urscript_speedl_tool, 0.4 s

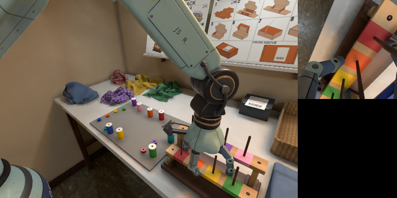R 114 371 277, -5 100 -5, 69 7 72, 95, tips 0 -14 148, 67 37 147, -66 38 146. Base. Camera 1228, -4 46 89, 100 8 0

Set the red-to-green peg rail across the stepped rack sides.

speedl(in_tool([0.000, 0.000, 0.000, 0.00, 0.00, 0.00]), a=5)
rq_move(78)
set_thumb([0.000, -0.029, 0.005])
set_index([0.000, 0.021, -0.002])
set_middle([0.000, 0.018, 0.001])
set_base([0.000, 0.000, 0.000])
